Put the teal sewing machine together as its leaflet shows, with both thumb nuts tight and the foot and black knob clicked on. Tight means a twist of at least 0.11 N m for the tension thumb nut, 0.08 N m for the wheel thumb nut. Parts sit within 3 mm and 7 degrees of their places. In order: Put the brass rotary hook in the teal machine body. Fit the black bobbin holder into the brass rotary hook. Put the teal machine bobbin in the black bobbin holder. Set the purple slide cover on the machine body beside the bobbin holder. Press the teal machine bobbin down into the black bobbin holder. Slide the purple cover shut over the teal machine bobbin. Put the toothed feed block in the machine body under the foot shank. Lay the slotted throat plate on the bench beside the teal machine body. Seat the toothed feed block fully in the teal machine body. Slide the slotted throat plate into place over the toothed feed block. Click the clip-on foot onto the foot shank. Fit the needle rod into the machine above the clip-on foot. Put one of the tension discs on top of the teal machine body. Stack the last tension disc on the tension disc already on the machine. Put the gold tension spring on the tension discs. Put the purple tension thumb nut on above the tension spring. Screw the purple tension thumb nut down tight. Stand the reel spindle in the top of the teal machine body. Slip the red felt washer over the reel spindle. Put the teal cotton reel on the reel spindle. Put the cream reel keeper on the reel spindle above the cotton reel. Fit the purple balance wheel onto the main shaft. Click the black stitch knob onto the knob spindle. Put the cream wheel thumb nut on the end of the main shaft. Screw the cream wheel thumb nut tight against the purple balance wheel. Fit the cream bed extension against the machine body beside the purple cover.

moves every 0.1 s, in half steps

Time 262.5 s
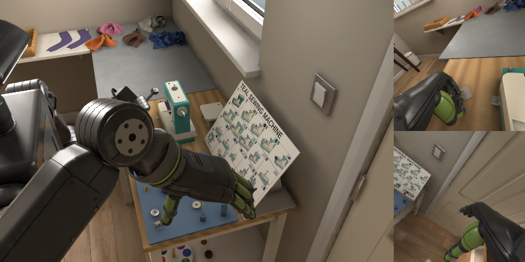C540 R500604327499600500596501530096t515488623i521606624m504606625r487607622l472604602e435587265 L432732542520595525578499438000t517466607i519445608m507456574r491460566l479461559e379697472

Lt500495500i501505500
Lt500495500
hold
L500498500t500496500
Lt500496500
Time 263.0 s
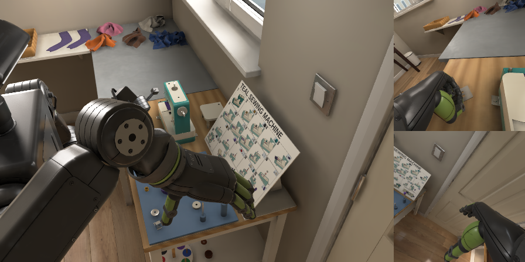C540 R500604327499600500596501530096t515488623i521606624m504606625r487607622l472604602e435587265 L433732541520595524578499438000t517460607i519448609m507456574r491460566l479461559e379697472

Lt500498499i500501499
Lt501496497i501505497m500500499r499500499l500500499
Lt501492494i501509494m500500497r500500497l500500497
Lt502489493i502511492
Li501510493m500500497r500500497
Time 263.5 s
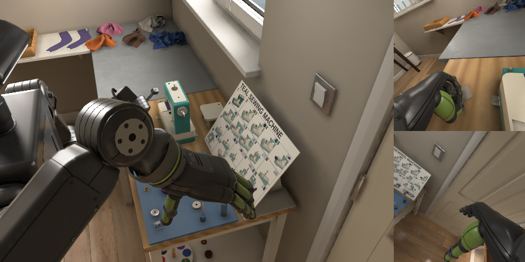C540 R500604327499600500596501530096t515488623i521606624m504606625r487607622l472604602e435587265 L433732542520595524578499438000t517459606i521450607m507456572r490460564l479461557e379697472

Lm500500497r500500497l501499498
Lm500500497r500500497l501499498
Ll500500498
Lt502495497i501505496l500500499
Lt501506501i499491500m500500502r500500502l500500502
